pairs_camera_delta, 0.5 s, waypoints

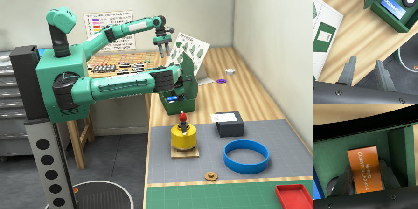R 139 3 1752, 21 87 45, 19 42 -89, 49. L 54 -313 1951, 19 95 26, -79 31 -54, 36. Base. Camera 809, -7 -89 -44

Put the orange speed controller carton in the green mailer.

R: position x=+0 y=+7 z=+2 rotation rx=+0.0 ry=+0.0 rz=-0.1 grip=+15 | L: position x=+76 y=+15 z=-83 rotation rx=+3.0 ry=+17.4 rz=+7.1 | base forward=+0 left=+0 turn_left=+0.0
